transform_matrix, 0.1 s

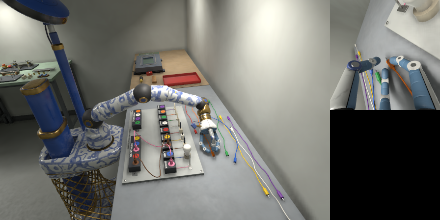R 661 -244 33, 1 -84 -54, 0 54 -84, 25, tips 0 -21 147, 18 10 147, -18 10 146. Base. Camera 412 -934 702, 4 85 -52, 99 -9 -7
matrix: -1.000 -0.003 0.008 0.661 -0.008 0.543 -0.840 -0.244 -0.002 -0.840 -0.543 0.033; gripper: 0.025; thumb: 0.000 -0.021 0.147; index: 0.018 0.010 0.147; middle: -0.018 0.010 0.146
base: 0.000 0.000 0.000

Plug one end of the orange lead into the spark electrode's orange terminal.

matrix: -1.000 -0.002 0.009 0.661 -0.009 0.542 -0.840 -0.245 -0.003 -0.840 -0.542 0.019; gripper: 0.026; middle: -0.018 0.011 0.146
